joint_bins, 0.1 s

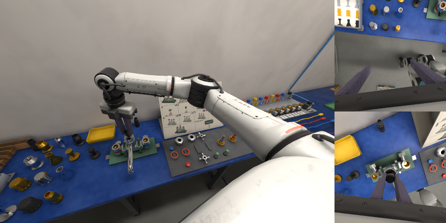R joints 85 13 -81 72 -97 96 -77, 528 -47 169, 1 0 -100, -70 -71 -1, 26. L joints 110 81 -81 122 -71 112 -134, 318 360 312, 0 0 -100, 0 -100 0, 128. Torso joints 378. Base. Head -30 40. Camera 141 -42 577, 67 -38 -64, -50 -87 0

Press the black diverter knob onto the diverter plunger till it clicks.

129 128 128 128 128 129 128 0 128 128 128 128 128 128 128 255 128 128 128 128 128 128
